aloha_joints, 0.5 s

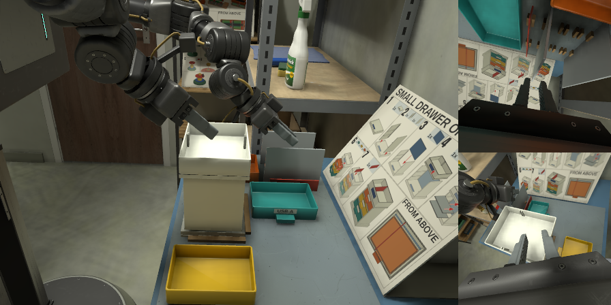R joints 112 46 -113 139 -50 -35 -35, 510 -185 1096, 63 34 -69, 48 -88 0, 29. L joints 82 3 -93 74 -59 -52 146, 712 6 993, 77 -1 -64, 2 100 0, 19. Torso joints 792. Base. Camera 534 -731 1332, 3 89 -46, 100 -2 4
[1.432, 0.058, -1.628, 1.291, -1.023, -0.909, 2.543, 0.17, 1.951, 0.801, -1.971, 2.419, -0.866, -0.612, -0.617, 0.26, 0.792, 0.000, 0.000, 0.000]

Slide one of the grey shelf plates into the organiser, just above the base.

[1.395, 0.037, -1.694, 1.182, -0.854, -0.868, 2.424, 0.17, 1.951, 0.801, -1.971, 2.421, -0.867, -0.613, -0.615, 0.26, 0.792, 0.000, 0.000, 0.000]
